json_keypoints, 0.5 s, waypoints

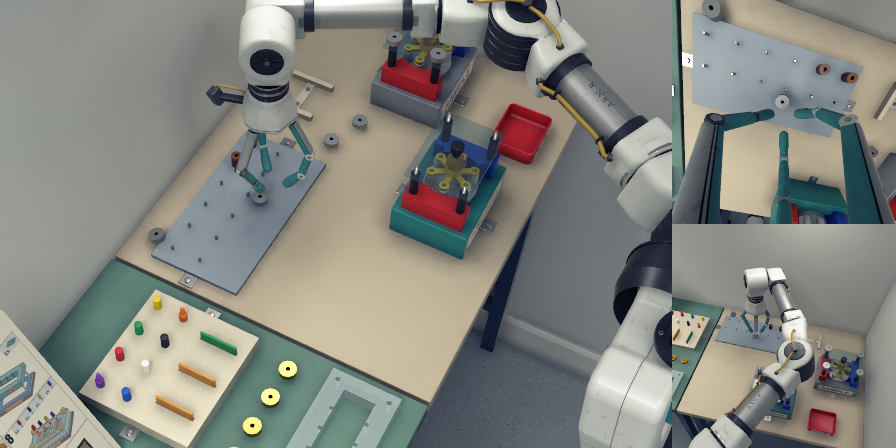R 680 -150 63, -1 -1 -100, -18 -98 1, 35, tips 0 -24 199, 20 12 199, -21 12 199. Base. Camera 48 793 1439, 29 -53 -80, -85 -52 4
{"arm": {"points": [681.4, -148.9, 183.3, 685.1, -122.6, 63.1, 675.4, -176.6, 63.5], "thumb": [0.0, -23.5, 198.9], "index": [20.4, 12.3, 198.9], "middle": [-21.1, 11.9, 199.3]}, "base": [0.0, 0.0, 0.000]}

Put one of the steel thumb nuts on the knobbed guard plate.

{"arm": {"points": [696.8, -139.1, 172.9, 699.4, -112.4, 52.7, 694.0, -167.0, 53.0], "thumb": [0.0, -23.7, 199.0], "index": [21.0, 12.7, 198.9], "middle": [-21.1, 12.6, 199.3]}}
